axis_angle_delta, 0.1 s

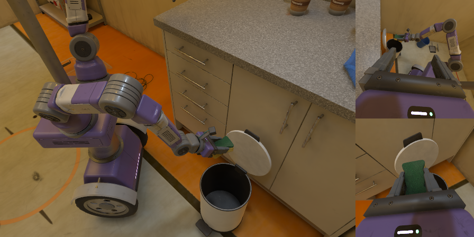R 605 -167 620, 73 35 -58, 44 -90 0, 46. L 390 195 1079, 24 -82 -52, -84 -45 32, 94. Camera 508 -733 1439, -8 66 -75, 100 3 -8

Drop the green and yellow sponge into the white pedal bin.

right position: 0.7 -1.1 -5.4; rotation: 0.00 0.00 -1.00 1.0; gripper: 4.4
left position: 0.0 0.0 0.0
